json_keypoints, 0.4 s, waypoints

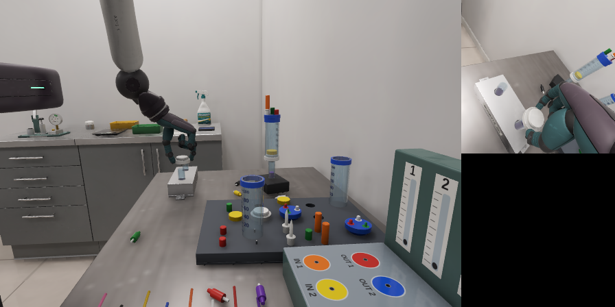R 316 363 104, 1 1 -100, 77 64 1, 24, tips 15 20 124, 15 74 125, 6 45 63, -10 42 56, -22 42 51. Base. Camera 594 -337 290, -19 95 -23, 98 19 -3
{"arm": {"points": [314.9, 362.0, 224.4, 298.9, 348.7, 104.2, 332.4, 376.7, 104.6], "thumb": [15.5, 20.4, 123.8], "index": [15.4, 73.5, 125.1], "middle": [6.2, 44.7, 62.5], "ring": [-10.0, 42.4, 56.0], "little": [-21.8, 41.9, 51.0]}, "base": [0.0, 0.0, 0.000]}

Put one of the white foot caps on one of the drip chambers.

{"arm": {"points": [308.4, 361.3, 209.0, 298.0, 353.9, 88.8, 319.6, 372.0, 89.1], "thumb": [16.1, 33.7, 121.0], "index": [17.2, 58.6, 122.1], "middle": [6.2, 44.8, 62.6], "ring": [-10.5, 41.9, 56.4], "little": [-21.3, 41.5, 51.3]}}
